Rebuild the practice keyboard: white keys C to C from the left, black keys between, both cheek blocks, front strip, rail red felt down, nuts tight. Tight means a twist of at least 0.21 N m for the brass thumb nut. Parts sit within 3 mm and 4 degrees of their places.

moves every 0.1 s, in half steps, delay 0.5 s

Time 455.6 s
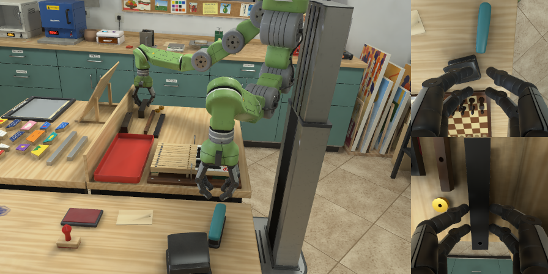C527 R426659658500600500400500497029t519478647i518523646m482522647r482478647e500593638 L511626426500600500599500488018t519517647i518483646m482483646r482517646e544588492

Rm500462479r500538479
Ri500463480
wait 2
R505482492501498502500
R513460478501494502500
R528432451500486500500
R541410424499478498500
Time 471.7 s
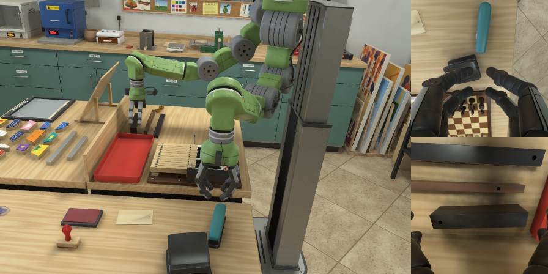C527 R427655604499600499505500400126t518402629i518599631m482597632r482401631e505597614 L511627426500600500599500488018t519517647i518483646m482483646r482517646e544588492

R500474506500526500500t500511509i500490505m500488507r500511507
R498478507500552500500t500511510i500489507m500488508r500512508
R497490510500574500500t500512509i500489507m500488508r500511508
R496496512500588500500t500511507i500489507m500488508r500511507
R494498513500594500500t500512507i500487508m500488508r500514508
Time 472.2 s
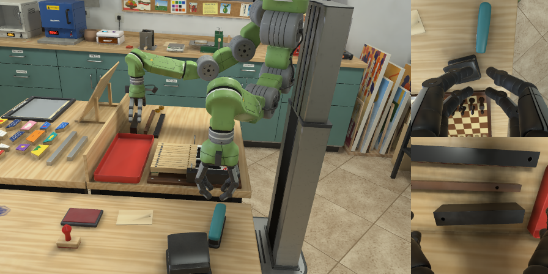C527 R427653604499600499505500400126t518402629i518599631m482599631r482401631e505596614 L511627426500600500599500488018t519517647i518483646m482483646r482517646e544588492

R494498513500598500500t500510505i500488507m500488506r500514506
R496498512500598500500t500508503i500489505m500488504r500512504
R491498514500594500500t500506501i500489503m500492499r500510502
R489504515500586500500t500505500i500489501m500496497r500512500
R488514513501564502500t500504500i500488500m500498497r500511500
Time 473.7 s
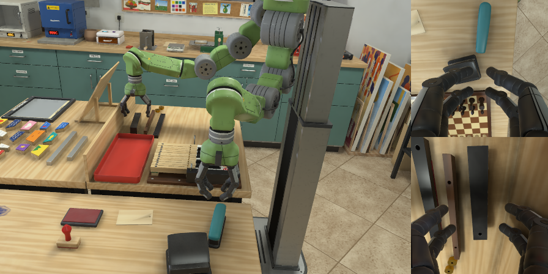C527 R425652609499600501400499495084t518446647i518545647m482539647r482453647e502596616 L511627426500600500599500488018t519517647i518483646m482483646r482517646e544588492

R503500503t500512500i500496500r500505500
R503508503498500501500m500498500r500502500
R503516503t500507498i500486496m500487496r500515496
R503522503t500503500i500499500m500499500r500501500
R503522501t500502500m500502500
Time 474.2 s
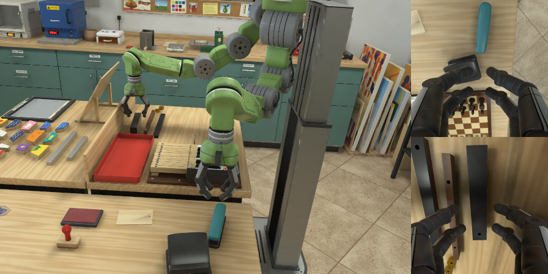C527 R424653609500600501400500495055t518460647i518530647m482528647r482469647e501595616 L511627426500600500599500488018t519517647i518483646m482483646r482517646e544588492

R503516501
R503510501t500503500i500497500m500496500r500503500
Rt500505500i500495500m500496500r500505500
Rm500495500
Rt500505500i500495500m500501500r500501500
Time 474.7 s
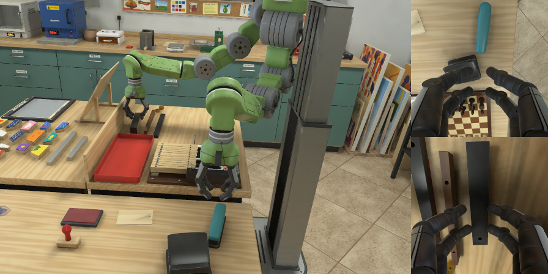C527 R425656609500600500400500495031t518473646i518520645m482520645r482480645e502596616 L511627426500600500599500488018t519517647i518483646m482483646r482517646e544588492

Rt500505500i500501500r500499500
R503500501t500507497i500488496m500488496r500512496
Rt500517492i500473488m500473489r500527488
Rt500526487i500460478m500461480r500538480
Rt500526487i500461478m500462479r500538479
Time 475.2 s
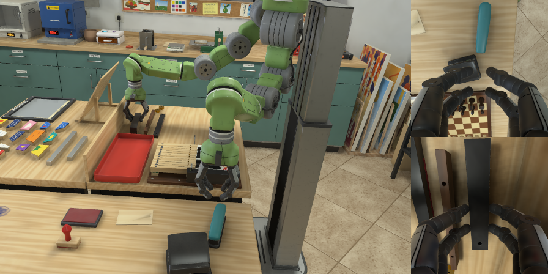C527 R425659609500600500400500495029t518477647i518522647m482522647r482478647e502596616 L511627426500600500599500488018t519517647i518483646m482483646r482517646e544588492

Rm500463480r500537480
Ri500462479
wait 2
R510482498500496500500
R520462490500490500500
R543434473500478500500
R568414454500466500500
R590408440500454500500
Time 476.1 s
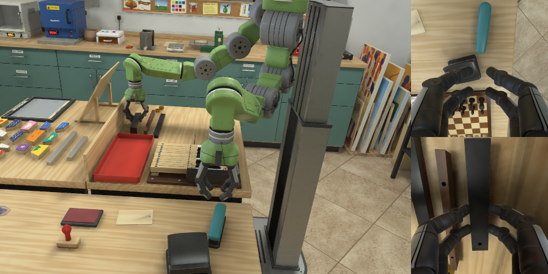C527 R425659609500600500400500494024t518480645i518520646m482519646r482480646e502597616 L511627426500600500599500488018t519517647i518483646m482483646r482517646e544588492

R604414430499448498500
R610438423499444498500
R612466423501442497500
R614486424500440496500
R614494424500440496500
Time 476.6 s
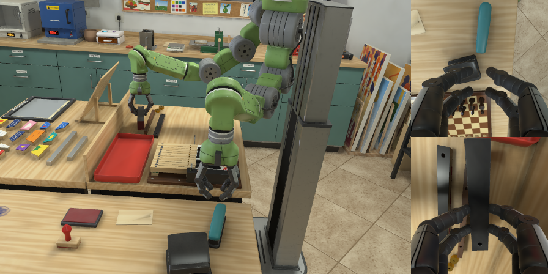C527 R433646604499600500402499479024t518480645i518520646m482519646r482480646e508600614 L511627426500600500599500488018t519517647i518483646m482483646r482517646e544588492

R614500422500440496500
R614500422499442498500
R614500422499440498500
R614500424499440496500
R608506429500444496500
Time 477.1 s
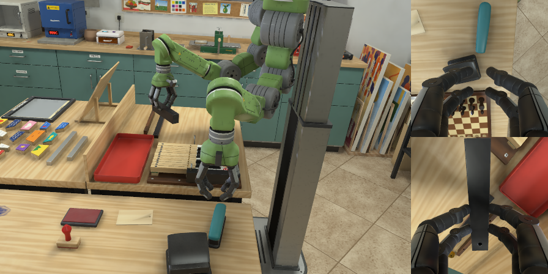C527 R461633584498600500425499434024t518480645i518520646m482519646r482480646e529599609 L511627426500600500599500488018t519517647i518483646m482483646r482517646e544588492

R597512435499450498500
R572520453499464498500
R547524471499476498500
R525516486
hold
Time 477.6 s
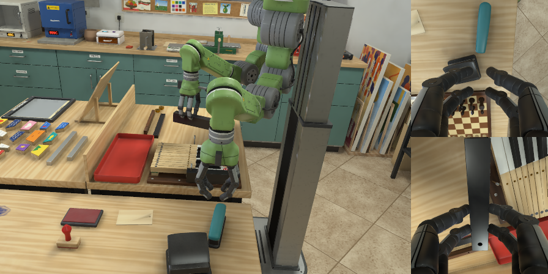C527 R490633563499600500469500405024t518480645i518520646m482519646r482480646e546599608 L511627426500600500599500488018t519517647i518483646m482483646r482517646e544588492

hold
hold
R503500501499498498500
R501500502
R500502500
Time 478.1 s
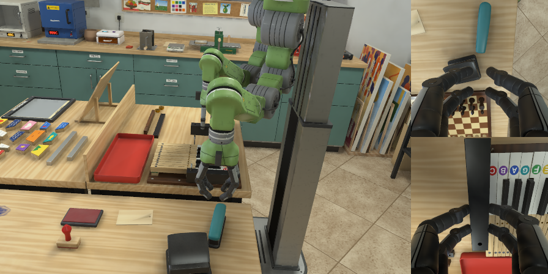C527 R506637551500600500498500400024t518480645i518520646m482519646r482480646e551602608 L511627426500600500599500488018t519517647i518483646m482483646r482517646e544588492

R500506500
R503510501e503502501
R501510504e503500503
R503508503e503500503
R503510501e503502501
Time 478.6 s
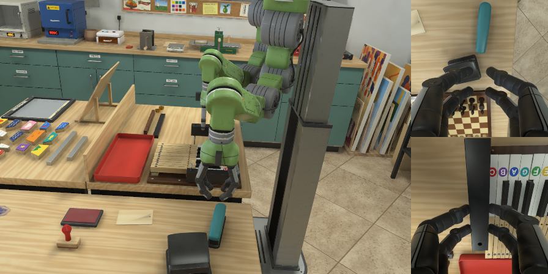C527 R506637551501600500499500400024t518480645i518520646m482519646r482480646e551602608 L511627426500600500599500488018t519517647i518483646m482483646r482517646e544588492

R501510502e503502501
R501508502e503500501
R503508501e503500503
R503510501498500501500e503500503
R503510503e503502503
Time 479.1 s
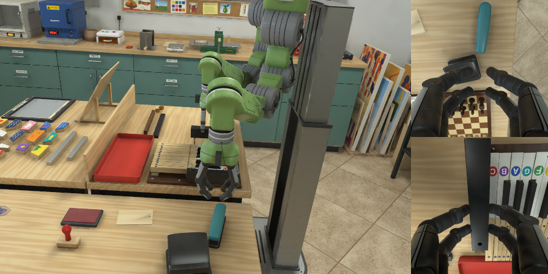C527 R506640551501600500499500400024t518480645i518520646m482519646r482480646e551602608 L511627426500600500599500488018t519517647i518483646m482483646r482517646e544588492

R501508504e501504502
R503510503e500504500
R503510501e500504500
R503510501e500502500
R501508502
